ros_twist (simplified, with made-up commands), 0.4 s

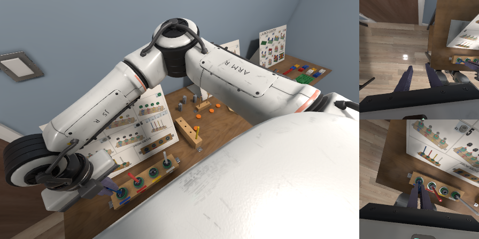R 317 95 127, 0 -1 -100, 24 -97 1, 8. L 339 409 309, 0 0 -100, 20 -98 0, 44. Base. Head -34 51. Camera 132 -44 569, 52 -36 -77, -56 -83 0

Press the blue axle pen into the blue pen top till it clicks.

right_twist: {linear: {x: 0.000, y: 0.001, z: 0.005}, angular: {x: 0.00, y: 0.00, z: 0.00}}
right_gripper: {position: 0.000}
left_twist: {linear: {x: 0.000, y: 0.000, z: 0.000}, angular: {x: 0.00, y: 0.00, z: 0.00}}
left_gripper: {position: 0.044}
cmd_vel: {linear: {x: 0.000, y: 0.000}, angular: {z: 0.000}}
head: {pan: 0.00, tilt: 0.00}
